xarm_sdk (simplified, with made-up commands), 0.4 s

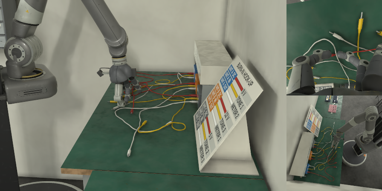R 415 -187 33, 9 -5 -99, 68 73 2, 15, tips 0 -20 158, 30 125 157, 0 18 160, -30 125 156. Base. Camera -120 -1391 560, 43 83 -35, 89 -46 0
arm.set_servo_cartesian([414.9, -187.4, 33.4, 178.6, 5.9, 137.0])
arm.set_gripper_position(84)
arm.move_thumb(0.0, -20.2, 158.0)
arm.move_index(30.3, 124.9, 156.8)
arm.move_middle(0.0, 18.1, 160.3)
arm.move_ring(-30.3, 125.1, 156.3)
base.move(0.0, 0.0, 0.0)

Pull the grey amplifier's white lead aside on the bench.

arm.set_servo_cartesian([412.2, -179.2, 33.3, 179.1, 0.9, 154.3])
arm.set_gripper_position(83)
arm.move_thumb(0.0, -20.8, 157.9)
arm.move_index(30.3, 125.4, 156.4)
arm.move_middle(0.0, 18.0, 160.2)
arm.move_ring(-30.3, 125.6, 156.0)
base.move(0.2, 0.0, 0.0)
